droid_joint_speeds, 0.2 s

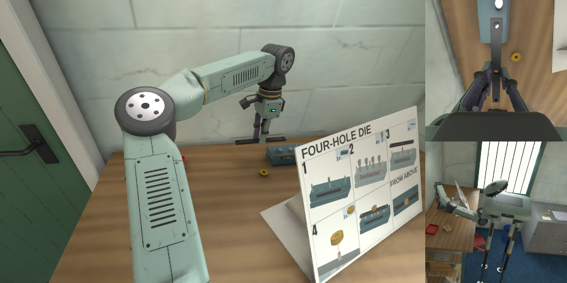R joints -27 117 88 80 64 96 -153, 758 -159 998, 0 0 -100, -99 -13 0, 18. Torso joints 607. Base. Camera 244 1 1353, 81 1 -59, 1 -100 0

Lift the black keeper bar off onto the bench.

[-0.52, -0.05, -0.06, 0.38, 0.02, -0.11, 0.15, 1.00, 0.000, 0.000, 0.000, 0.00]
